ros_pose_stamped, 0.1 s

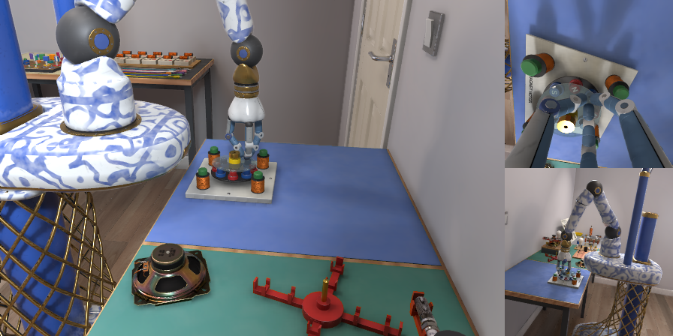R 340 176 65, 0 -1 -100, 98 -22 0, 6, tips 0 -12 147, 10 6 147, -9 5 146. Base. Camera 457 -748 471, -10 90 -44, 99 11 1
pose: {position: {x: 0.3404, y: 0.1757, z: 0.0646}, orientation: {x: 0.781, y: 0.624, z: -0.002, w: 0.004}}
gripper: {position: 0.0061}
thumb: {thumb_x: 0.0000, thumb_y: -0.0117, thumb_z: 0.1466}
index: {index_x: 0.0096, index_y: 0.0055, index_z: 0.1467}
middle: {middle_x: -0.0091, middle_y: 0.0050, middle_z: 0.1463}
base: {forward: 0.0000, left: 0.0000, turn_left: 0.000}

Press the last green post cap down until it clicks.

pose: {position: {x: 0.3405, y: 0.1752, z: 0.0618}, orientation: {x: 0.788, y: 0.616, z: -0.002, w: 0.004}}
gripper: {position: 0.0116}
thumb: {thumb_x: 0.0000, thumb_y: -0.0159, thumb_z: 0.1484}
index: {index_x: 0.0100, index_y: 0.0052, index_z: 0.1468}
middle: {middle_x: -0.0130, middle_y: 0.0065, middle_z: 0.1482}
base: {forward: -0.0001, left: 0.0002, turn_left: 0.000}
